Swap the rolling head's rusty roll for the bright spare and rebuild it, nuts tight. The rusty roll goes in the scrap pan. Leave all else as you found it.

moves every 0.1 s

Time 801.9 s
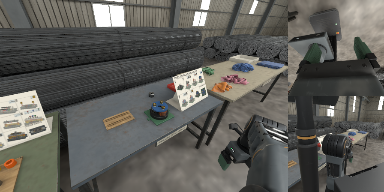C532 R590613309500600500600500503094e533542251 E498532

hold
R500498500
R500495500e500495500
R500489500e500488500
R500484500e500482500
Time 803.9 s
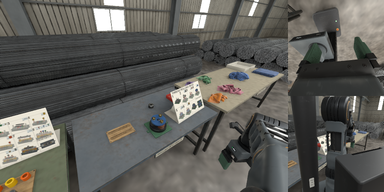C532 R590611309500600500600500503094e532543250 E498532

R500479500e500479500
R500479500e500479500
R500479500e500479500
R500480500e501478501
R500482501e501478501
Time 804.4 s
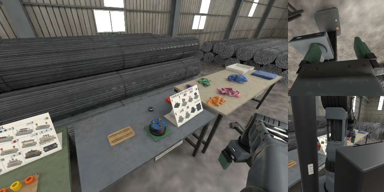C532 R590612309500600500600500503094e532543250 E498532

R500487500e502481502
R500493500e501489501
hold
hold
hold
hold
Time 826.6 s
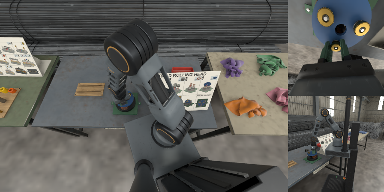C562 R466673330500600500584500554026e494546308 E480563

R500500500500439500500
R500500500500440500500
R500500500500440500500
R500500500500439500500
R500500500500439500500
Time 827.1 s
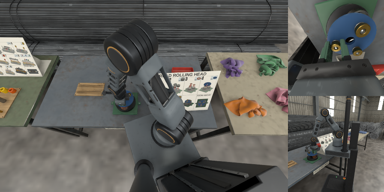C562 R466673330500600500488500599026e494546307 E480563

R500500500499440500500
R500500500499439500500
R500500501500439500500
R500500501500439500500
R500500501500440500500
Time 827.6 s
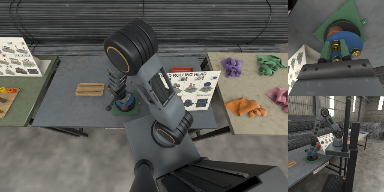C562 R466673330500600500410500543026e494546308 E480563

R500500501500440500500
R500500501500440500500
R500500501500444500510
R500500501500464500508
R500500501499486500500
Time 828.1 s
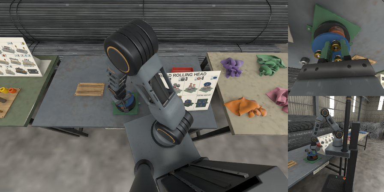C562 R466673330500600500420500440026e494546307 E480563

hold
R500500500
hold
hold
hold
R500500500501525500500
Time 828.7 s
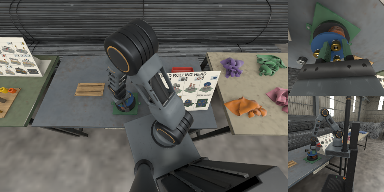C562 R466673330500600499421500439034e494546308 E480563

R500500500501549500500
R500500500500559500500
R500500500500560500500
R500500500500561500500
R500500500500560500500
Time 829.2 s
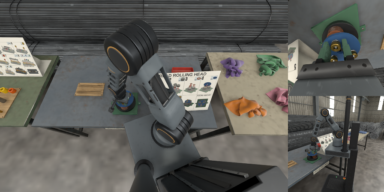C562 R466673330500600500403500524034e494546307 E480563

R500500500500561500500
R500500500500560500500
R500500500500561500500
R500500500500561500500
R500500500500561500500
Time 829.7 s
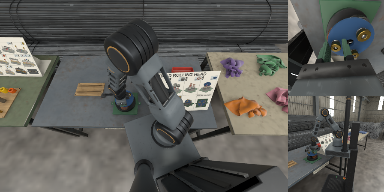C562 R466673330500600500491500600034e494546307 E480563

R500500500500561500500
R500500500499560500500
R500500500499561500500
R500500500500561500500
R500500500500560500500
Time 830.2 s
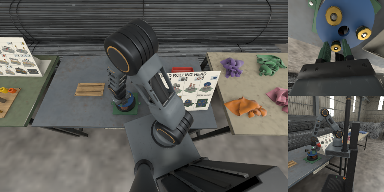C562 R466673330500600500586500551034e494546307 E480563

R500500500500560500500
R501500500500561500500
R500500500500560500500
R500500500500561500500
R500500500500560500500
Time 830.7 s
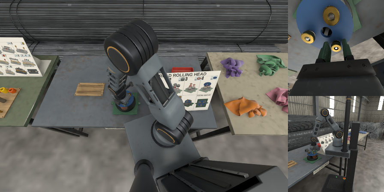C562 R466673330500600500584500445034e494546307 E480563

R500500500500556500466
R500499500500536500500
hold
R500500500500502500500
hold
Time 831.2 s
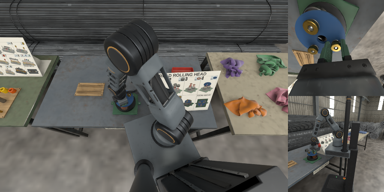C562 R466673330500600500544500410026e494546307 E480563

R500500500
R500500500500496500500
R500500500500475500500
R500500500500452500500
R500500500500441500500
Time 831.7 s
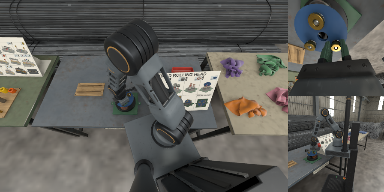C562 R466673330500600500572500431026e494546307 E480563

R500500500500440500500
R500500500500440500500
R500500500500440500500
R500500500500439500500
R500500500500439500500
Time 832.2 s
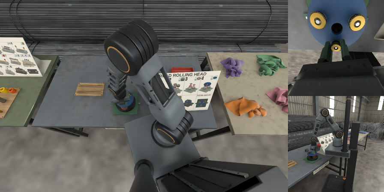C562 R466673330500600500594500534026e494546307 E480563

R500500500500439500500
R500500500500439500500
R500500500500440500500
R500500500500439500500
R500500500500439500500
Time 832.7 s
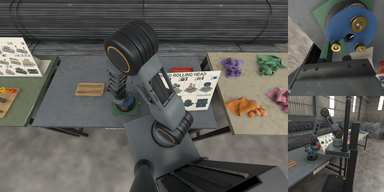C562 R466673330500600500510500599026e494546307 E480563

R500500500500440500500
R500500500500440500500
R500500500500438500500
R500500500500439500500
R500500500500440500500
